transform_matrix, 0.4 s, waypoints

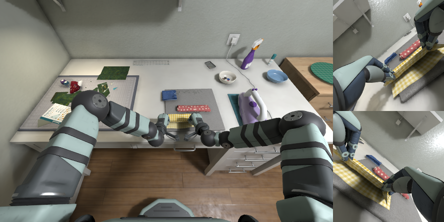R 561 -130 171, 43 22 -88, 90 0 44, 0, tips 13 36 106, 18 43 106, 3 39 106, -10 38 102. L 558 -9 170, 41 -24 -88, -91 -1 -42, 0, tips 12 -36 105, 18 -44 106, 3 -41 107, -11 -38 102. Base. Head 0 52. Camera 131 -1 817, 61 0 -79, 0 -100 0
right matrix: -0.092 0.900 0.426 0.561 0.975 -0.005 0.221 -0.130 0.201 0.436 -0.877 0.171; gripper: 0.000; thumb: 0.013 0.036 0.106; index: 0.018 0.043 0.106; middle: 0.003 0.039 0.106; ring: -0.010 0.038 0.102
left matrix: -0.093 -0.908 0.409 0.558 -0.971 -0.007 -0.238 -0.009 0.219 -0.420 -0.881 0.170; gripper: 0.000; thumb: 0.012 -0.036 0.105; index: 0.018 -0.044 0.106; middle: 0.003 -0.041 0.107; ring: -0.011 -0.038 0.102
base: 0.000 0.000 0.000
head: 0.001 0.907

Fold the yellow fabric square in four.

right matrix: -0.097 0.892 0.442 0.552 0.975 -0.003 0.220 -0.130 0.198 0.452 -0.870 0.153; thumb: 0.014 0.047 0.102; index: 0.017 0.035 0.103; middle: 0.003 0.035 0.104; ring: -0.011 0.038 0.102
left matrix: -0.097 -0.901 0.424 0.547 -0.971 -0.007 -0.237 -0.009 0.216 -0.435 -0.874 0.152; thumb: 0.014 -0.054 0.099; index: 0.016 -0.031 0.101; middle: 0.004 -0.034 0.103
